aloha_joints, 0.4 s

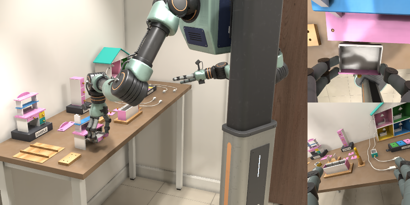R joints -10 15 97 86 -41 29, 528 -169 176, 73 64 -26, 57 -77 -28, 126, tips 0 -75 146, 12 74 147, -12 74 147. L joints -17 38 106 37 -85 125, 337 402 65, 0 0 -100, 43 -90 0, 69, tips 0 45 146, 12 -41 147, -12 -42 146. Torso joints 849. Base. Camera -977 1033 682, 78 -54 -31, -57 -82 -1
[-0.298, 0.670, 1.847, 0.638, -1.492, 2.184, 0.55, 0.000, 0.045, 0.146, 0.012, -0.041, 0.147, -0.012, -0.042, 0.146, -0.179, 0.261, 1.685, 1.502, -0.707, 0.502, 1.00, 0.000, -0.075, 0.146, 0.012, 0.074, 0.147, -0.012, 0.074, 0.147, 0.849, 0.000, 0.000, 0.000]

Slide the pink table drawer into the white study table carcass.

[-0.261, 0.665, 1.814, 0.641, -1.504, 2.163, 0.43, 0.000, 0.031, 0.144, 0.012, -0.030, 0.146, -0.012, -0.032, 0.146, -0.179, 0.261, 1.685, 1.502, -0.707, 0.502, 1.00, 0.000, -0.075, 0.146, 0.012, 0.074, 0.147, -0.012, 0.074, 0.147, 0.849, 0.000, 0.000, 0.000]
